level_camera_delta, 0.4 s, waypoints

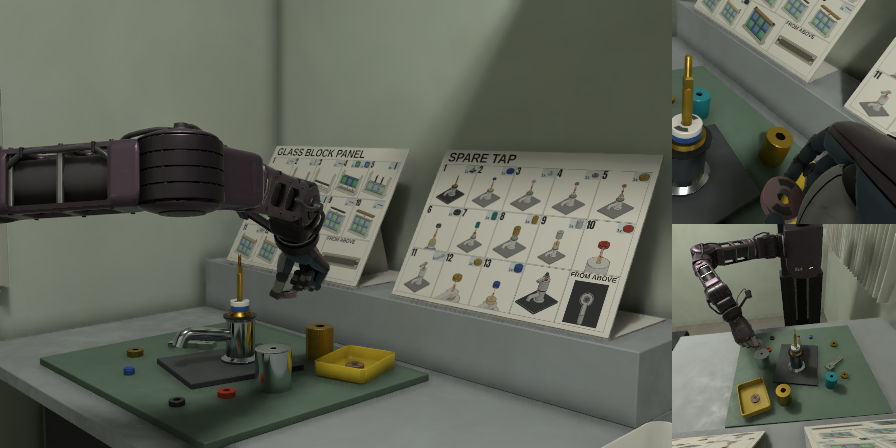R -75 251 1188, -30 94 16, 48 0 88, 16, tips 14 19 91, 14 58 92, 5 38 54, -9 35 49, -18 34 44. Camera 1202, 0 11 99, 100 -1 0

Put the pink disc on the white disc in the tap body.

R445444562500500500485t500504498i501493498m500500499r500501498l500501499
